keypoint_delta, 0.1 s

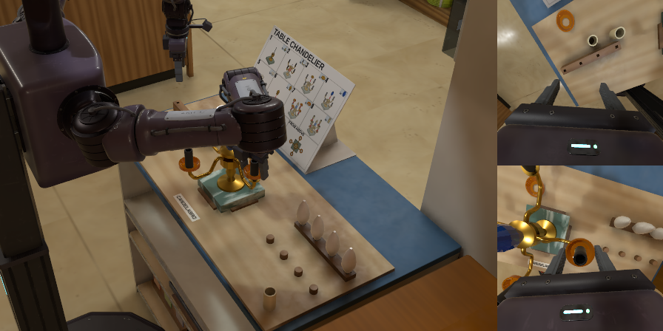R 25 1046 1291, 14 98 15, 77 -1 -64, 55. L -197 1014 1728, 0 100 0, 1 0 -100, 78. Base. Camera 2022, 1 62 78, 100 -1 0

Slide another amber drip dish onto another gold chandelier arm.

R501512499507499494492499507 L500500500 B500500500
